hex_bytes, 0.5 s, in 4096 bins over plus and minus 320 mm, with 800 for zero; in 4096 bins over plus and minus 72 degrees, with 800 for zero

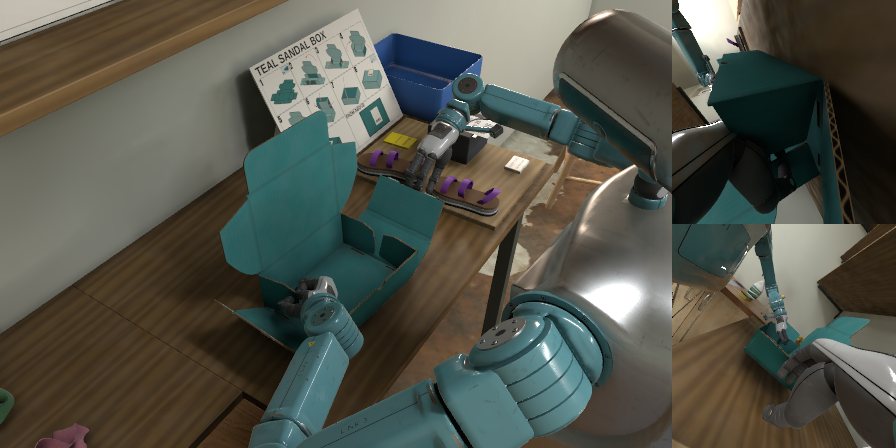R 176 769 1077, -25 92 -29, -60 -38 -71, 44, tips 15 17 125, 21 76 126, 4 77 125. L -90 805 802, -75 44 49, -56 -3 -83, 0, tips 16 -37 105, 19 -51 109, 7 -45 62. Base. Camera 853, 0 62 78, 100 1 0

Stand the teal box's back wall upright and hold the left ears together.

8008008008008008008A58008008008008008008008008008038007FF7F97FD7FCFFF800800800800800800800800800800800800
